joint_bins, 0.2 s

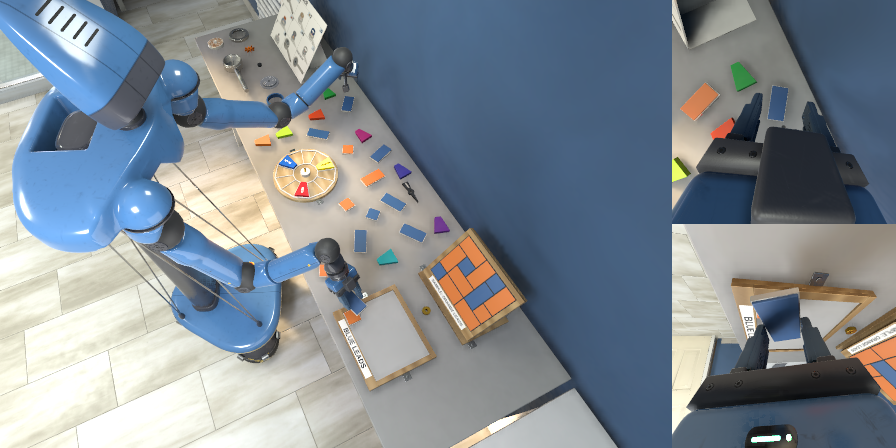R joints -1 18 109 -23 -105 38, 576 -292 905, 33 -37 -87, 74 67 -1, 46. L joints 34 50 67 -23 -91 38, 606 674 993, 12 54 -83, 98 -22 0, 59. Torso joints 607. Base. Camera 532 -764 2178, 0 51 -86, 100 -3 -2

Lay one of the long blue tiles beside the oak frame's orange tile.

139 139 110 122 128 146 98 132 133 119 130 134 127 160 128 128 128 128
